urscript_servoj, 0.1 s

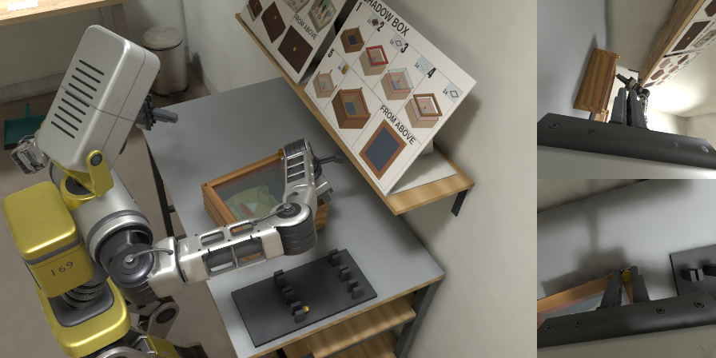R joints 100 22 -110 80 -102 67 -107, 592 -111 928, 41 -7 -91, -17 -99 0, 15. L joints -27 46 34 101 -43 65 7, 381 371 964, 64 -77 -3, 2 -3 100, 4. Torso joints 388. Base. Camera -44 -795 1945, 39 58 -72, 83 -55 0
servoj([1.7442, 0.3810, -1.9194, 1.3998, -1.7847, 1.1627, -1.8717]) # right
rq_move(220) # right
servoj([-0.4791, 0.7991, 0.5962, 1.7627, -0.7457, 1.1296, 0.1229]) # left
rq_move(246) # left
set_torso([0.388])
set_base([0.000, 0.000, 0.0000])

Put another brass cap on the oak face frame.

servoj([1.7392, 0.3799, -1.9219, 1.3986, -1.7891, 1.1584, -1.8687]) # right
rq_move(255) # right
rq_move(239) # left
set_base([0.000, 0.000, 0.0001])
